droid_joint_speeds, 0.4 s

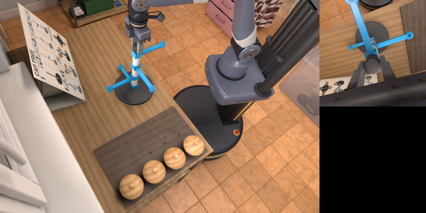R joints 0 34 62 0 85 -21, 569 1 305, -1 1 -100, -36 93 1, 33. Torso joints 457. Base. Camera 707 644 1005, -21 -45 -87, -97 20 13

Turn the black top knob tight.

[0.01, -0.02, 0.03, 0.01, -0.03, 2.14, 0.80, 0.000, 0.000, 0.000, 0.000]
